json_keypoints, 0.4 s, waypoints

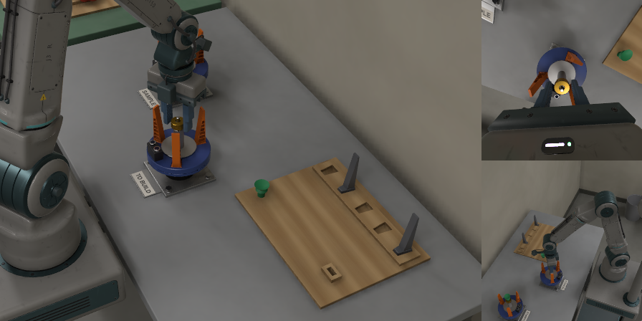R 401 141 144, 0 0 -100, 51 -86 0, 38. Base. Camera -85 -939 1113, 38 64 -67, 88 -48 4
{"arm": {"points": [400.3, 141.5, 264.5, 386.0, 166.2, 144.4, 415.5, 116.2, 144.6]}, "base": [0.0, 0.0, 0.000]}

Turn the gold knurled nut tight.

{"arm": {"points": [400.6, 141.2, 264.5, 372.0, 144.0, 144.4, 429.7, 138.1, 144.5]}, "base": [0.2, 0.1, 0.000]}
